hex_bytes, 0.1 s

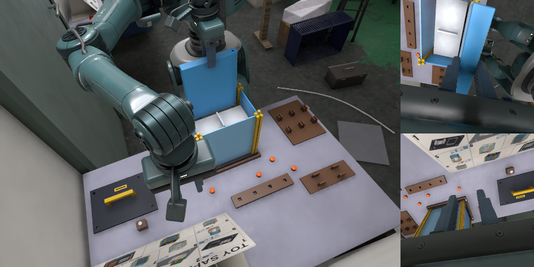R -67 437 180, 0 100 0, -95 0 -30, 32. L -16 400 524, 0 100 0, -35 0 94, 25. Base. Camera 768, -8 81 58, 100 10 0

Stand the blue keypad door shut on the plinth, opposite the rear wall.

800800800800800800B6A7FC80390B800800800FFF800800800
